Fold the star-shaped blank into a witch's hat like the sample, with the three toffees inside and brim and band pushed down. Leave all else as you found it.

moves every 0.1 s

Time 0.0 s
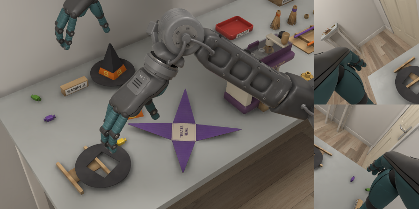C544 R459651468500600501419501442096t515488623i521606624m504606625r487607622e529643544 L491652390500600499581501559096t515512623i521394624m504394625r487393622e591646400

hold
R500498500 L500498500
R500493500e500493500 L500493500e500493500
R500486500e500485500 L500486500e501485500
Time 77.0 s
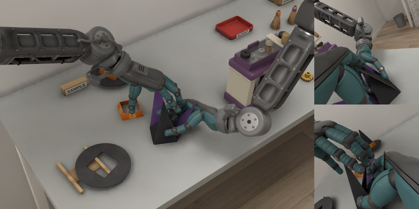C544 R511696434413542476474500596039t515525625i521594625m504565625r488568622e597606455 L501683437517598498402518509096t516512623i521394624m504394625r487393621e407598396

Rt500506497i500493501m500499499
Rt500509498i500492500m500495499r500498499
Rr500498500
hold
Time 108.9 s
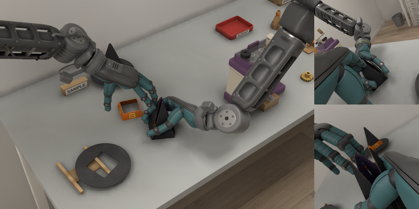C544 R499697437412542477475500597034t515512625i520561624m504563624r488590621e591608455 L486683439517599499402517509096t516512623i521394624m504394625r487393621e399592395

Rt500506499i500494500m500493500r500498500
Rt500502500m500494501
Ri500496501m500494501
Rt500501500i500496501m500494500r500499500
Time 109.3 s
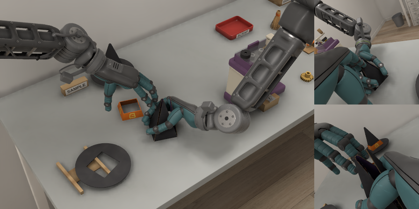C544 R499697437412542477475500597024t515517625i521555624m504557625r488588621e591608455 L486683439517598499402517509096t516512623i521394624m504394625r487393621e399592395

Rt500504499i500496500m500494499
Rt500505499i500495499m500495499
Rm500495500r500499500
Ri500497500 L497499500
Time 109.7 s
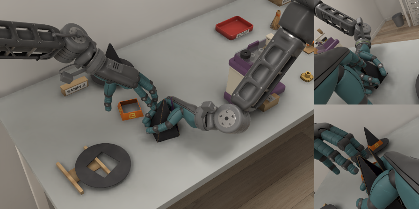C544 R499697437412542477475500597015t516520624i521550624m504551625r488587621e591608454 L486683439517598499402517509096t516512623i521394624m504394625r487393621e399592395

L491496500
Rt500502500i500498500m500496499r500499500 L484493501
Ri500498500 L478491502
L479491502
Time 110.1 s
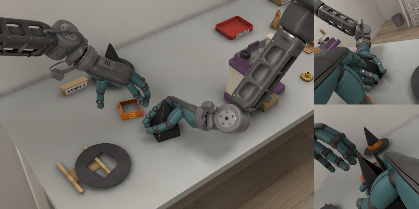C544 R499697437412542477475500597013t516520624i521548625m504549626r488586621e591608454 L480680439517598499402517509096t516512623i521394624m504394625r487393621e395588394

Rt500501500i500499500 L484493502
Rm500499499 L491496501
Rt499500501
Rm500499500
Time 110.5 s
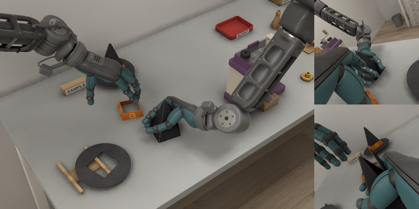C544 R499697437412542477475500597015t515518625i521549625m504548625r488586621e591608454 L475678440517598499402517509096t516512623i521394624m504394625r487393621e393586393

hold
Ri500499500
Rt500502499
hold
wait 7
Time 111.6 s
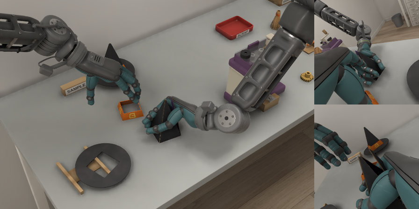C544 R499697437412542477475500597014t515519624i521548625m504548626r488586621e591608454 L475679440517599499402517509096t516512623i521394624m504394625r487393621e393586393

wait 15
Lm500501500
Li499500500m500515500r500508501
Li497500499m500541488r500538497
Li495500499m501555465r502563471
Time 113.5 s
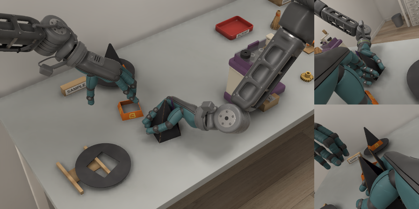C544 R499697437412542477475500597014t515519624i521548625m504548626r488586621e591608454 L475679440517599499402517509093t516512623i520395624m504413624r487407623e393586393

Lm502543452r503553450
Lm502520463r503526454
Lm501505483
Lm501501495r500502492
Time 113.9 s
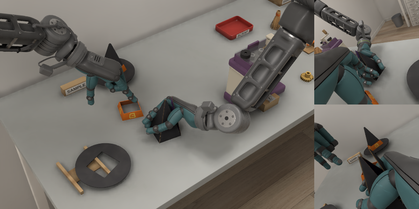C544 R499697437412542477475500597014t515519624i521548625m504548626r488586621e591608454 L475679440517598499402517509070t516512623i516399625m506456576r490460571e393586393

Lr500500495
L499501498500501500500t499486501i499508500m500500499
L495504491500505502500t499483500i499511500
L490508481500510504500t500484496i500511499
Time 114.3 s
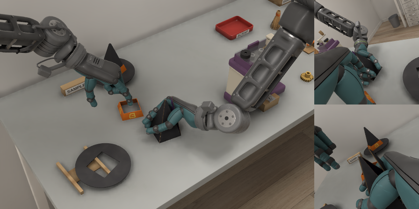C544 R499697437412542477475500597014t515519624i521548625m504548626r488586621e591608454 L475679438516599498402516512054t515501624i515406626m506456574r490460567e393585393

L484514469501517506500t500488490i500510490
L479519460502523507500t501489484i501512482
L476521455503526507500t501492496i500504498m500500499r500500499
L478519458503524507500t500501499i500499498m500501500
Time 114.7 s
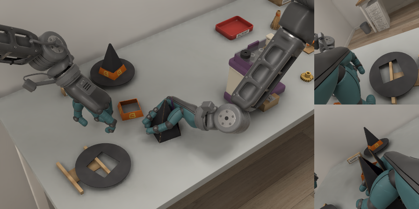C544 R499697437412542477475500597014t515519624i521548625m504548626r488586621e591608454 L465688421505600498411505546033t516485613i515418617m506456574r490460566e392584391

L483514468502518506500t499500498i500500497m500501500
R500500500 L490509480501512504500t499498497i500505495m500500499
L495504491t500494497i501506497m500500497r500500497
Lt500499497i500501497m500499500r500500501
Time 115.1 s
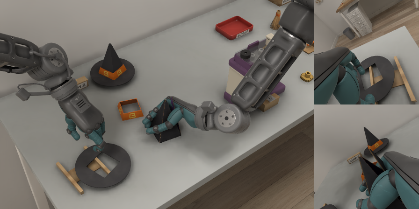C544 R499697437412542477475500597014t515519624i521548625m504548626r488586621e591608454 L460691413500600500419500559028t515483610i516423612m506457572r490460564e391583390

L500500500500500500500t500501501i500500499m500500501r500500501
Lt500504501i500497499m500500502
L500501500t500501500i500500499
L500506500t500497498i500503498m500500499r500499499
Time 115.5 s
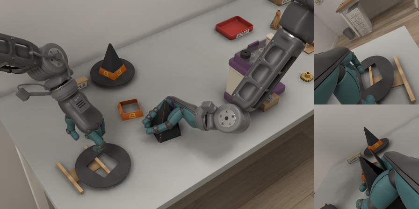C544 R499697437412542477475500597014t515519624i521548625m504548626r488586621e591608454 L460691413500600500419500559031t515486610i516421610m506457574r490460566e391583390

L500513500t500500498i500500498m500500499r500500499
L499520500t500501500i500500499m500499500r499500500e506509507
L499522500t500501498i500498499m500500501r500500501
L499520500
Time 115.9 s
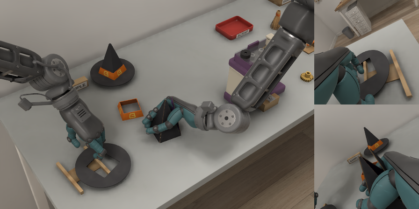C544 R499697437412542477475500597014t515519624i521548625m504548626r488586621e591608454 L460700413500600500419500559031t516485608i516422608m506456574r490460566e394587393

L500516500
L500511500
L500506500
hold
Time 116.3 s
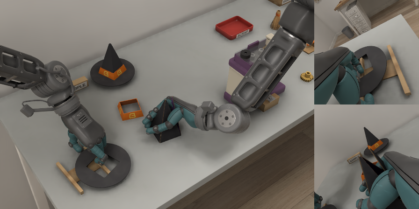C544 R499697437412542477475500597014t515519624i521548625m504548626r488586621e591608454 L460703413500600500419500559030t516484607i516422607m506456574r490460566e396589394

hold
hold
Lt501495499i500505501
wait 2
Lt500497500i500504501
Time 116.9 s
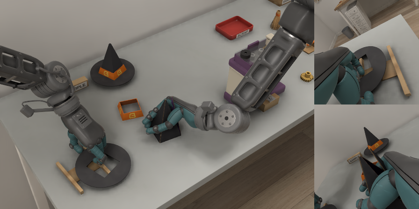C544 R499697437412542477475500597014t515519624i521548625m504548626r488586621e591608455 L460704413500600500419501559023t516480606i517427607m506456574r490460566e396589394

Lt500497500i500504501
Li500504501
Lt500501500
Li500502500m500500499r500500499
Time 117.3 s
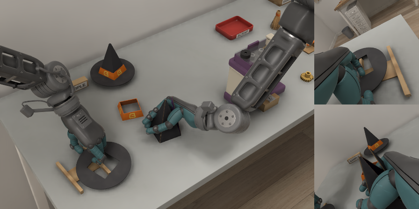C544 R499697437412542477475500597014t515519624i521548625m504548626r488586621e591608455 L460703413500600500419501559021t516479606i517430607m506456574r490460566e396589394

Lt500498499i500503499m500500497r500500497
hold
Lt501495499i501504499m500500497r500500497
Lt500496499m500500497r500500497
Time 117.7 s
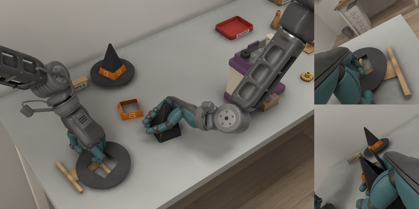C544 R499697437412542477475500597014t515519624i521548625m504548626r488586621e591608454 L460704413500600500419500559020t517479607i517430607m506456571r490459563e396589394

Lm500500497
Lm500500497r500500497
hold
L500500500m500500497r500499498
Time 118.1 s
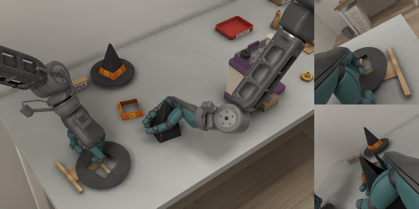C544 R499697437412542477475500597014t515519624i521548625m504548626r488586621e591608454 L460704413500600500419500559020t517478607i517430607m506456567r490459559e396589394

L500499500
L500495500
L500490500t500498499i500503499m500499499r500499499
L501483502500499500500t500499499m500499501r499500500
